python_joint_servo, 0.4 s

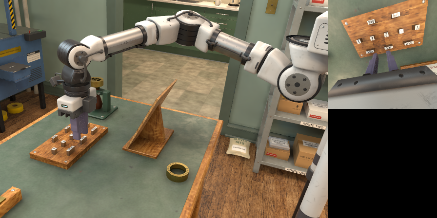R joints 1 104 -103 79 -73 81 61, 714 364 65, -1 -1 -100, 24 -97 0, 24. Torso joints 673. Base. Camera 169 831 497, 46 -77 -44, -83 -55 8
arm.servo_j([0.014, 1.822, -1.791, 1.372, -1.268, 1.421, 1.067])
arm.gripper.move(0.024)
torso.move(0.673)
base.move(0.000, 0.000, 0.000)

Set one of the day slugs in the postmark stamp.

arm.servo_j([-0.197, 1.757, -1.817, 1.039, -1.277, 1.467, 0.957])
